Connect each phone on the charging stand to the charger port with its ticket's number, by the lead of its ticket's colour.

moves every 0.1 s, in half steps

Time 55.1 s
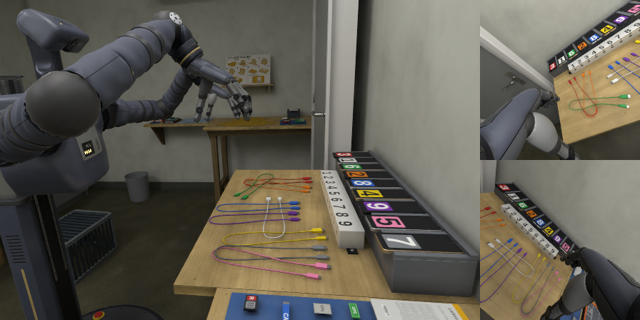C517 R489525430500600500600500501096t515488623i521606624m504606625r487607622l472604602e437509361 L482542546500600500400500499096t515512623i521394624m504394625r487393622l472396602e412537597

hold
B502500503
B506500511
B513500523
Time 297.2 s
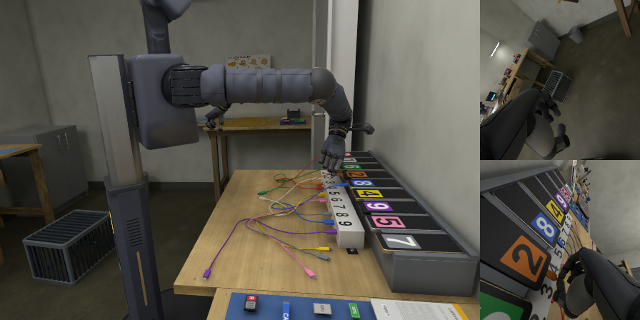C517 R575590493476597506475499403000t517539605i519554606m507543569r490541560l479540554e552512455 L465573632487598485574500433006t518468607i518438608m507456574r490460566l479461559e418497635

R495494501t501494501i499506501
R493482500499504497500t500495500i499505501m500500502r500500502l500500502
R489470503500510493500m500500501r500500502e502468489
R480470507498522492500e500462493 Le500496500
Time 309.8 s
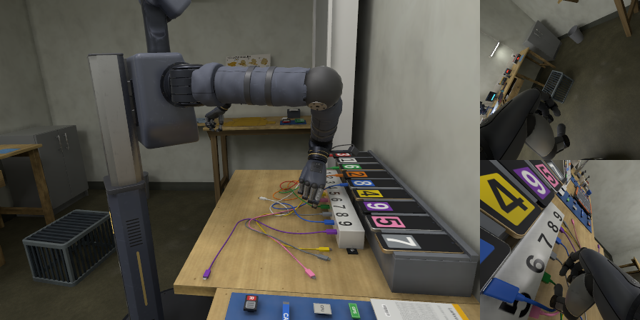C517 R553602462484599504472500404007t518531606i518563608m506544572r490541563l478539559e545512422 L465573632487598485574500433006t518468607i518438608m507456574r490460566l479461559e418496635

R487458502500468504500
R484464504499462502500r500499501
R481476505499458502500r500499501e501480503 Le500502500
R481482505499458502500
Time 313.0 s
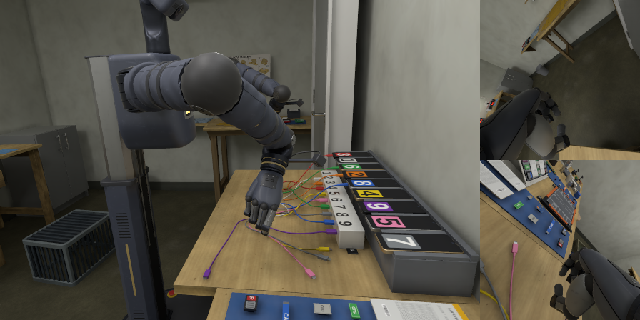C517 R512590407481598504475499403006t518531606i518562608m506543574r490540566l479539560e490505371 L530573593481598494529500404006t518468607i518438608m507456574r490460566l479461559e491496620

hold
R513502505500496500500i500501500
R531508514500492500500
R553512525500486500500
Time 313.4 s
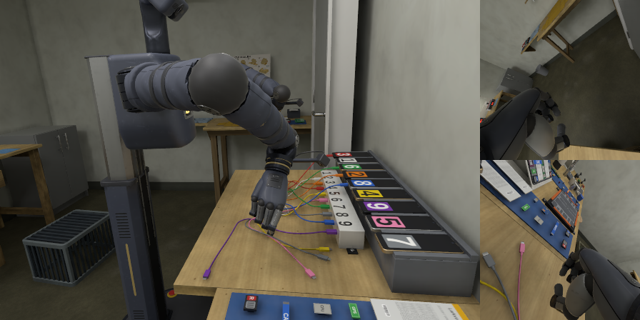C517 R515591408481598504477499403007t518531606i518563608m506544574r490540566l479539560e493506373 L530573593481598494529500404006t518468607i518438608m507456574r490460566l479461559e491496620

R568516531500480500500
R569516532500480500500
R560518529501484498500
R538522518501488498500
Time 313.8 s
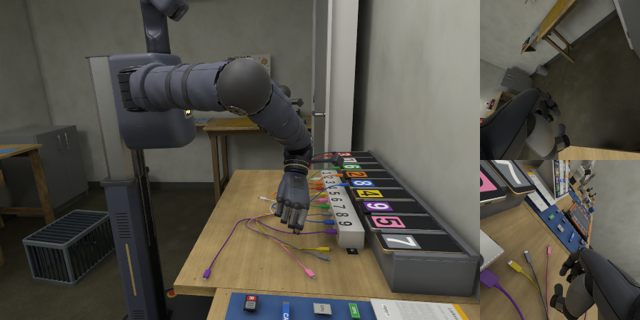C517 R530595415481598501492500400007t518531606i518563608m506544574r490540566l479539560e503508382 L530573593481598494529500404006t518468607i518438608m507456574r490460566l479461559e491496620

R516526508501492498500
R506518501
hold
R500500500500500500500
hold
R500500500t500499500i500501500
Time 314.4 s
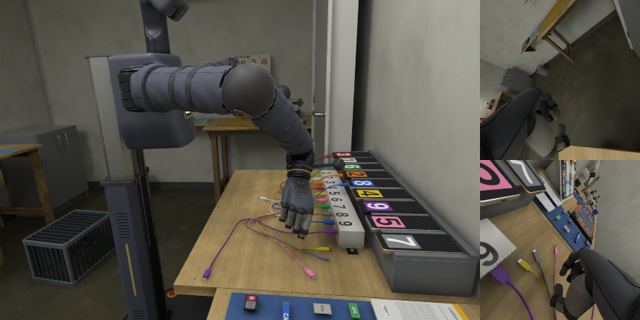C517 R532598416481598501494500400007t518531606i518563608m506544574r490540566l479539560e505510385 L530573593481598494529500404006t518468607i518438608m507456574r490460566l479461559e491496620

R515506498500508500500
R533516496500518500500
R548530498500524500500
R549538499500526500500
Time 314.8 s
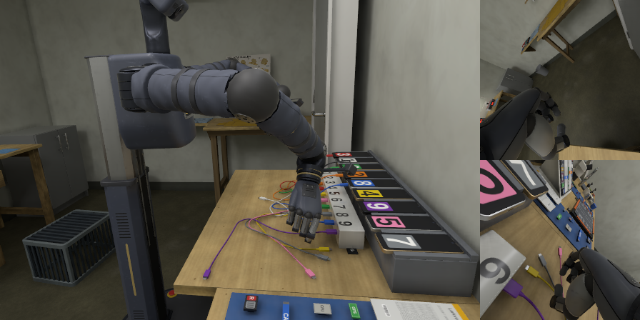C517 R538602415481598503483500401008t518531606i518564608m506544574r490540566l479539560e507513388 L530573593481598494529500404006t518468607i518438608m507456574r490460566l479461559e491496620

R533536499500518500500
R514530499
R503522499
R498516499500500500500
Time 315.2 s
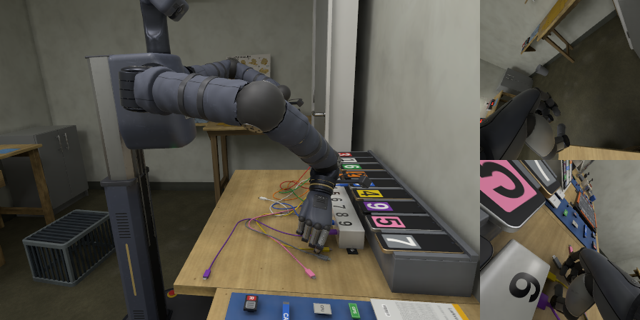C517 R543608415481598505475500403008t518531606i518564608m506544574r490540566l479539560e510518392 L530573593481598494529500404006t518468607i518438608m507456574r490460566l479461559e491496620

R500510500t500499500
hold
hold
Rt500504500i500496500
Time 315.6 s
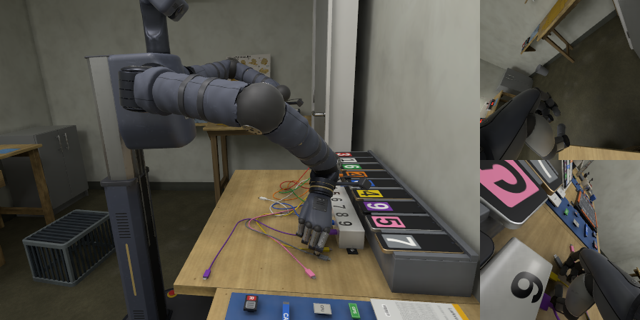C517 R543610415481598505475500403009t517530606i518564607m506544574r490540566l479539560e510518393 L530573593481598494529500404006t518468607i518438608m507456574r490460566l479461559e491496620

hold
Rt500504500i500495500
Ri500495500
Ri501495500
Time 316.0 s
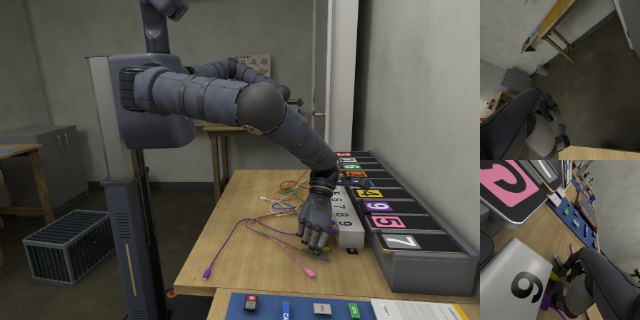C517 R543610415481598504475499403002t517534606i518560608m506544574r490540566l479539560e510518393 L530573593481598494529500404006t518468607i518438608m507456574r490460566l479461559e491496620

Rt500502500i501495500
Rt500502500i501495500
Rt500503500i500495500
Rt500503500i500496500
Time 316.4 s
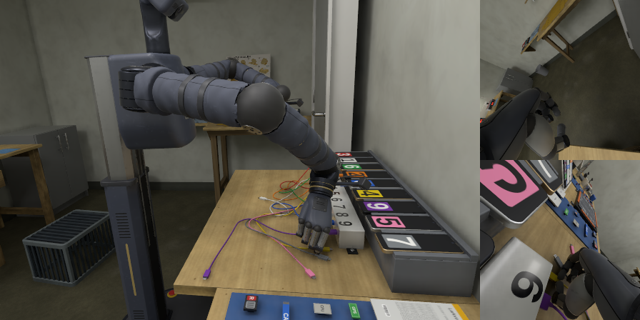C517 R543610415481598504475499403000t517536606i519554608m506544574r490540566l479539560e510518393 L530573593481598494529500404006t518468607i518438608m507456574r490460566l479461559e491496620

Rt500503500
Rt500499500i500499500
Rt501509494i502490494m500500499r500500499l500500499
Rt503519487i504482486m500500497r500500497l500500497
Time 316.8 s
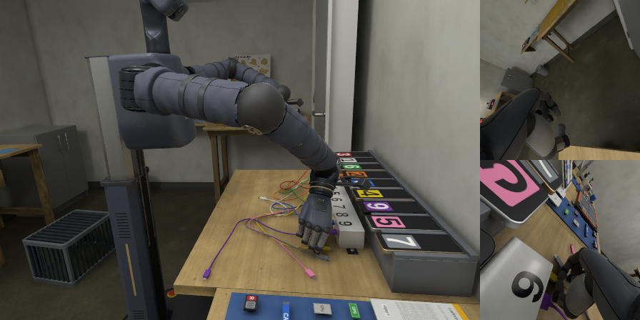C517 R543610415481598505475500403000t517538606i519552608m507543574r490540565l479539559e510518393 L530573593481598494529500404006t518468607i518438608m507456574r490460566l479461559e491496620

Rt504522484i505480483l501500497
Rt503519487i504483486m500500497r500500497
Rt502515491i503486490m500500497r500500497l501501497
Rt502512493i503488492m500500497
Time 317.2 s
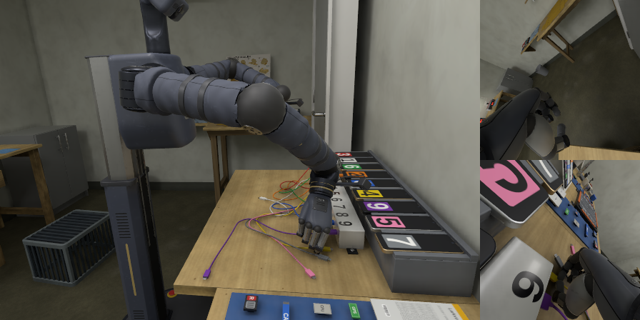C517 R543610415481598505475500403000t517538606i519552608m507544570r490540562l479539556e510518393 L530573593481598494529500404006t518468607i518438608m507456574r490460566l479461559e491496620

Rm500500497r500500497l500500498
Rm500500497r500501497l500500498
hold
Rm500500497r500501498l500501498
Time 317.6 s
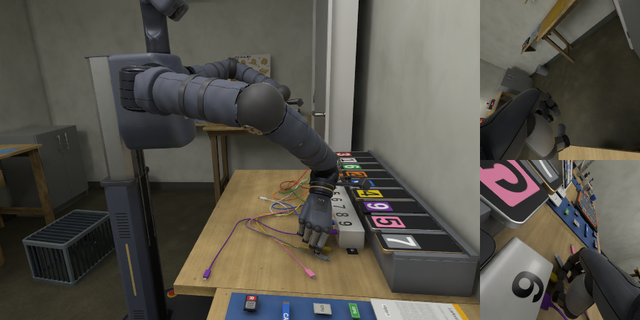C517 R543610415481598505475500403000t517538606i519552608m507544566r490541558l479540553e510518393 L530573593481598494529500404006t518468607i518438608m507456574r490460566l479461559e491496620

hold
hold
R500484500m500501498r499501499l500501499
R500464500
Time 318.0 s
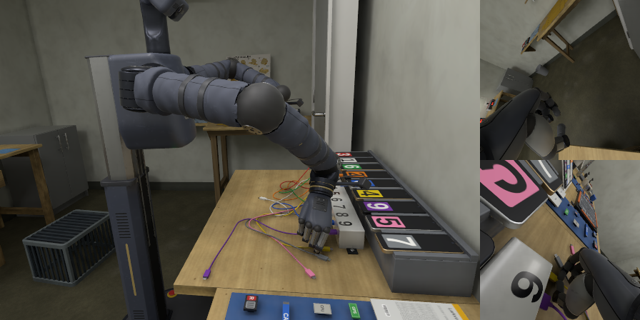C517 R543610415481598505475500403000t517538606i519552608m507544564r490541557l479541552e510518392 L530573593481598494529500404006t518468607i518438608m507456574r490460566l479461559e491496620

R501444503
R498434511e498460492
R499440529498498499500e508460507
R500454551498496499500e514474520
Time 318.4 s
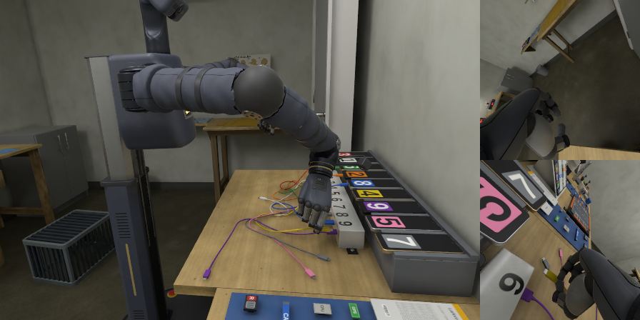C517 R543596418482598504476500403000t518538606i519552608m507545563r490542556l478541551e510510391 L530573593481598494529500404006t518468607i518438608m507456574r490460566l479461559e491496620

R505466570500496500500
R510474581502494501500
R515482584500494500500
R522488583500494500500
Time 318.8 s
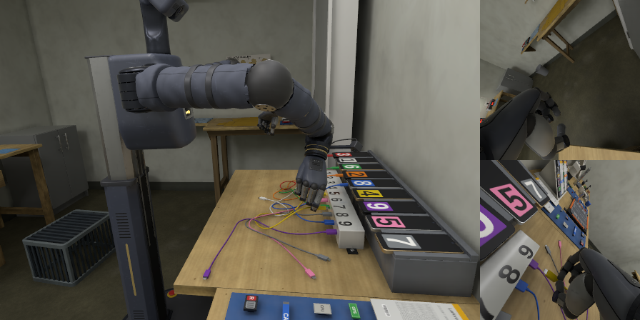C517 R545590434482598503480500402000t518538606i519552608m507545563r490542556l478541551e516508401 L530573593481598494529500404006t518468607i518438608m507456574r490460566l479461559e491496620

R530492583500494500500e534496576
R536496575500494500500e530486586
R547502558500496500500
R554506539t502514491i503487490r500501499
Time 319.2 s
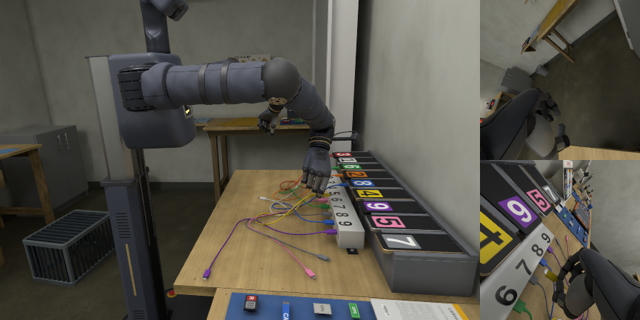C517 R553589451481598502484499401000t518538606i519552608m507545563r490542556l478541551e522508418 L530573593481598494529500404006t518468607i518438608m507456574r490460566l479461559e492496620

R549508515t502516489i503485488
R539508500501498498500t503519487i504483486
R521506496i504483487
Rt502514491i503487490m500501499r500501499l500501499
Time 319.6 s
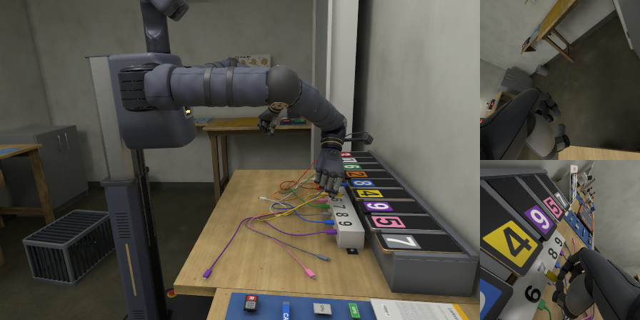C517 R561591452481598503484500401000t518538606i519552608m507545563r490543556l478542551e523510425 L530573593481598494529500404006t518468607i518438608m507456574r490460566l479461559e492496620

R500498500t502512493i503488492
hold
Rt502512492m500500501
hold
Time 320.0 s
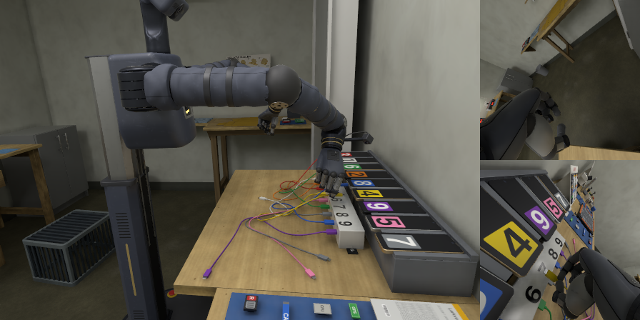C517 R562591452482598503484500401000t518538606i519552608m507546562r490543555l478543550e523510425 L530573593481598494529500404006t518468607i518438608m507456574r490460566l479461559e492496620

R505500499501502503500
R515498495500504507500
R522498494502506508500
R525498497501504505500
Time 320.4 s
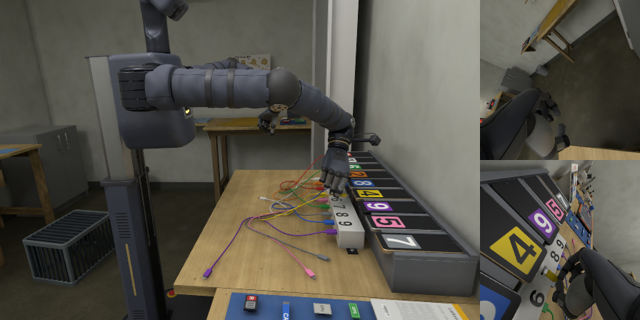C517 R565590451477597504481500402000t518538606i519552608m507546563r490543555l478543550e524512427 L530573593481598494529500404006t518468607i518438608m507456574r490460566l479461559e492496620

R521498496500502504500
R514500497
R511500497
R511500497
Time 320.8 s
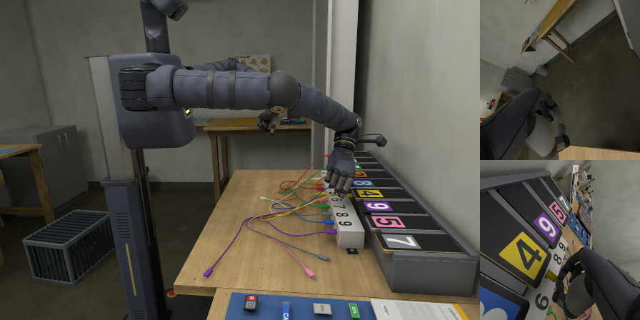C517 R567590451475597504481499402000t517538606i519552608m507546563r490543555l478543550e524514431 L530573593481598494529500404006t518468607i518438608m507456574r490460566l479461559e492496620

R511498497t502514491i503487490r500500501l500499501
Rt503517489i504483487
Rt504520487i505481485
Rt504522485i505479482l501500500
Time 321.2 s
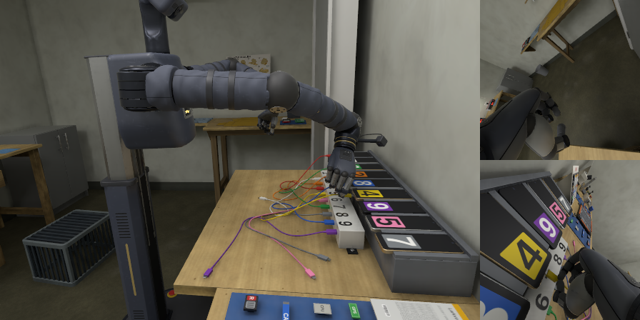C517 R568590451475597504481499402000t517539606i519552609m507546563r490543556l478542551e524514432 L530573593481598494529500404006t518468607i518438608m507456574r490460566l479461559e492496620

R509500496t505524482i506476479
R511500497t506526479i507474476
R516500496
R519500495
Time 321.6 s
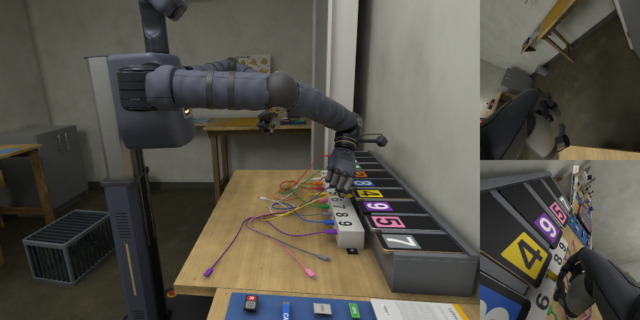C517 R568590451475597504481499402000t516540606i519553610m507546563r490543556l478542551e524514432 L530573593481598494529500404006t518468607i518438608m507456574r490460566l479461559e492496620

R523500493t506526479i507474475
R525500494
R523500493
Ri507473474
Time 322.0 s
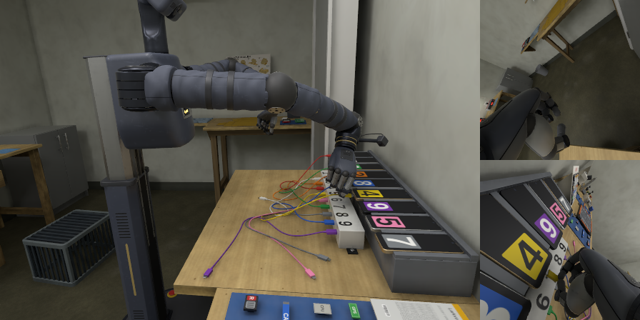C517 R568590451475597504481499402000t515541607i519554610m507546563r490543556l478542551e524515433 L529573593481598494529500404006t518468607i518438608m507456574r490460566l479461559e492496620

hold
hold
R508502495
R492502498
R479502499
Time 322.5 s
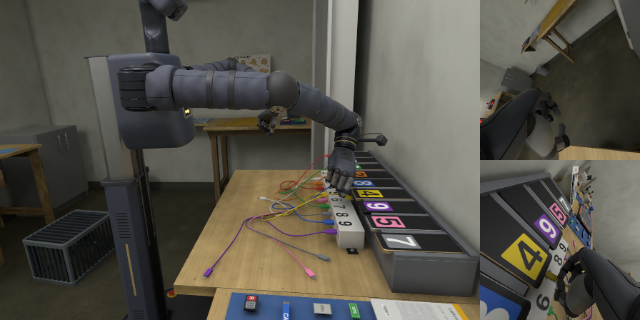C517 R568590451476597504481499402000t516541607i519553610m507546563r490543556l478542551e524514431 L530573593481598494529500404006t518468607i518438608m507456574r490460566l479461559e491496620

R470498503500500500500t505523482i506475478m500500499
R476496504t505519486i505478482m500500498r499501498l500501499
Rt504515489i504482486
Rt504513491i504484488r500500499
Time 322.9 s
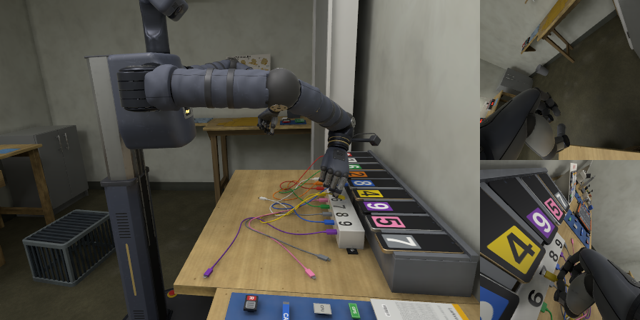C517 R564590452477597504481499402000t516540607i519553610m507546561r490544555l478542550e524512428 L530573593481598494529500404006t518468607i518438608m507456574r490460566l479461559e492496620

Rm500500501
hold
hold
R497498501
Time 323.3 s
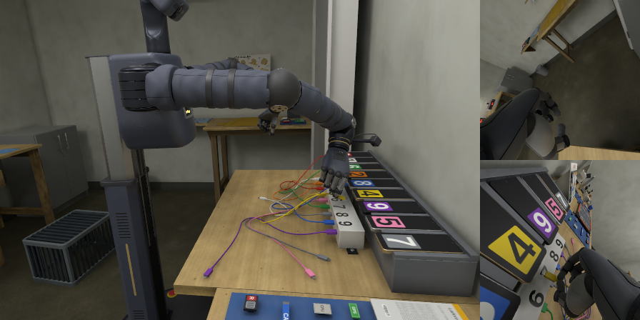C517 R564590452476597504481499402000t516539607i519553610m507546562r490544555l478543550e524512428 L530573593481598494529500404006t518468607i518438608m507456574r490460566l479461559e492496620

Rr500500501l501499501
hold
hold
R498498499499502490500
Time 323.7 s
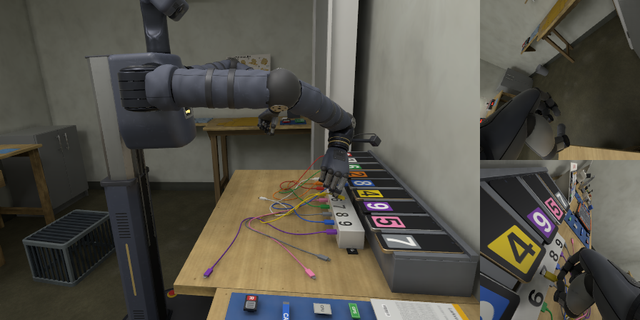C517 R564590452476597504481499402000t516539607i519553610m507546562r490544556l478542551e524512428 L530573593481598494529500404006t518468607i518438608m507456574r490460566l479461559e492496620

R501498498498506480500
R511498497498506480500
R518498497499504486500
R518500497498502492500
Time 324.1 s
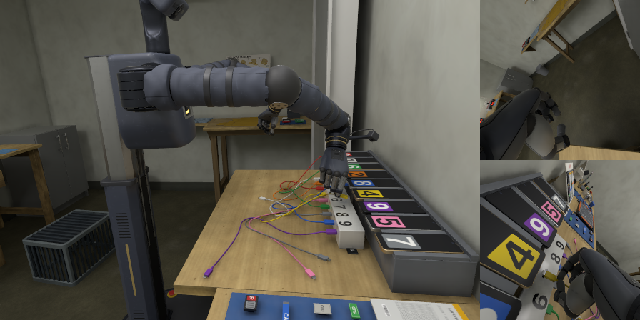C517 R566590451489599503477501403000t516539607i519553610m507546562r490544556l478542551e523510425 L530573593481598494529500404006t518468607i518438608m507456574r490460566l479461559e492496620

R514500499
R510500499
R508500498
Rt504515490i504483487
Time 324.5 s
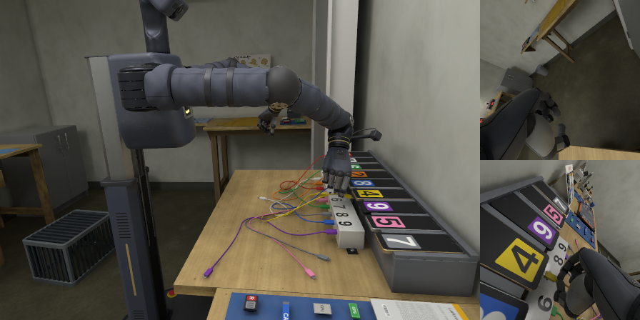C517 R568590451490599503477500403000t516540607i519553610m507546562r490544556l478542551e524511427 L530573593481598494529500404006t518468607i518438608m507456574r490460566l479461559e492496620

Rt504518488i504481485
Rt505520486i505479483
Rt506523483i506477479
Rt506525481i506475477
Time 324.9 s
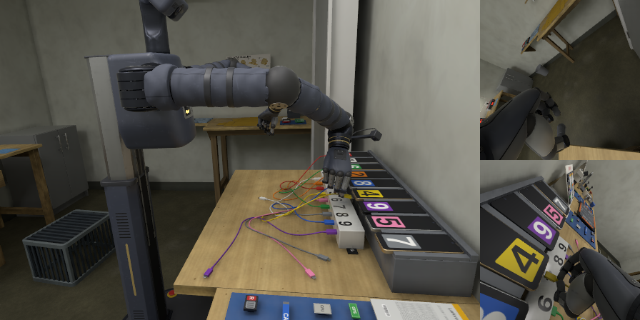C517 R568590451490599502477500403000t516540607i519553610m507546562r490544556l478542551e524511427 L530573593481598494529500404006t518468607i518438608m507456574r490460566l479461559e492496620

R508500498t506527478i507473474
R511500497
R514500497
R518502497t507526478
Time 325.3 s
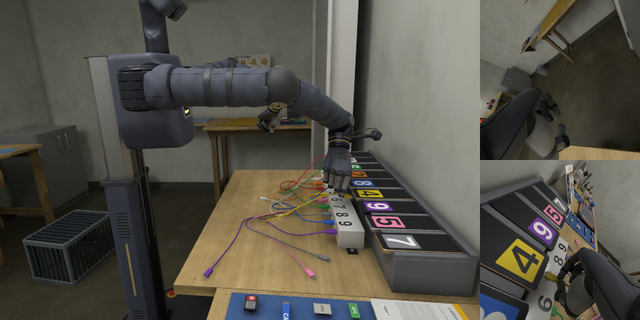C517 R568590451490599502477500403000t515540607i519553610m507546562r490544556l478542551e524511427 L530573593481598494529500404006t518468607i518438608m507456574r490460566l479461559e492496620

R521502496
R521502496
hold
hold
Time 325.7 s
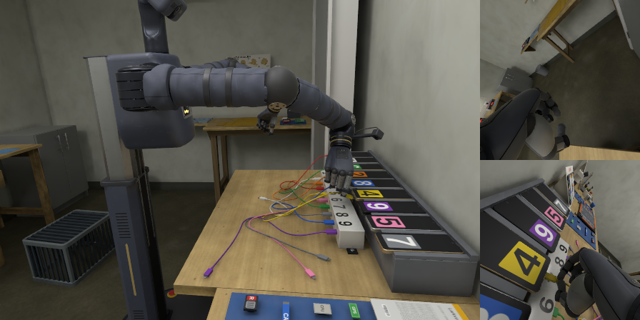C517 R570589451490600503477500403000t514541607i519554610m507546562r490544556l478542551e524511428 L530573593481598494529500404006t518468607i518438608m507456574r490460566l479461559e491496620

Rt508524481i507474477
R500500500t507522483i506476479
Rt506518487i505479484m500500499r500500499l500501499
Rt505514491i504483488
